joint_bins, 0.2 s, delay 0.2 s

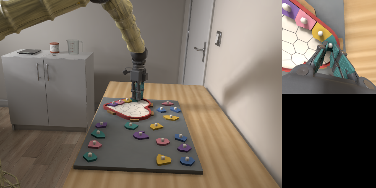R joints 118 17 33 85 -50 -51 99, 847 -131 854, 0 0 -100, 86 51 0, 18. Torso joints 616. Base. Camera 163 -1203 1310, 52 79 -33, 84 -54 4

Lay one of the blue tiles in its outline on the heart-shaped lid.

130 130 130 127 128 124 127 68 128 128 128 128
